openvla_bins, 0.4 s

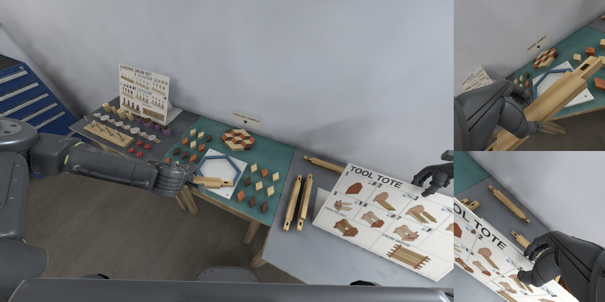R 614 123 518, -23 89 40, 41 -29 87, 27, tips 13 20 105, 20 59 105, 5 58 105, -8 34 55, -18 33 50. L -124 107 600, 0 63 78, -8 78 -62, 32, tips 13 -16 104, 19 -61 105, 5 -60 105, -8 -34 49, -17 -32 45. Base. Camera 740, 0 -63 -78

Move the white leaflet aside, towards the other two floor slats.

121 100 100 149 123 106 85 128 128 128 128 128 128 128 128 128 128 128 128 128 128 128 128 128 128 128 128 128 55 128 128 128 128 128 128 128 128 128 128 128 128 128 128 128 128 128 128
